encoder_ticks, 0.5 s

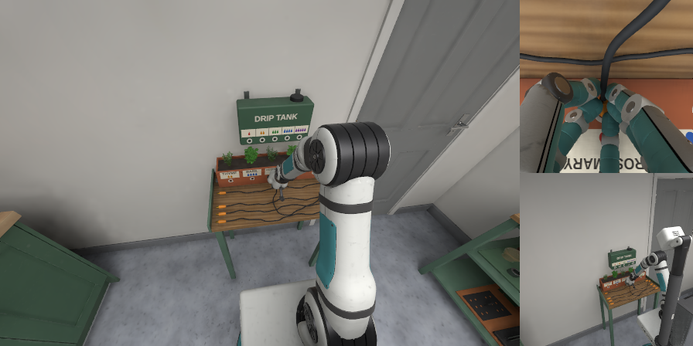R joints 0 23 119 4 2 -41, 659 4 56, 59 0 -81, 65 59 47, 18, tips 0 -20 148, 11 -3 151, 4 8 149, -9 20 150, -11 -4 148. Torso joints 580. Base. Camera 22 175 732, 72 -10 -68, -14 -99 0
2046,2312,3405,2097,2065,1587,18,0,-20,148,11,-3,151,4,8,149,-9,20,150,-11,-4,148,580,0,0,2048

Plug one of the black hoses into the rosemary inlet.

2047,2318,3400,2115,2075,1568,0,0,-17,147,8,-3,146,3,3,148,-2,3,148,-11,-4,146,580,0,0,2048
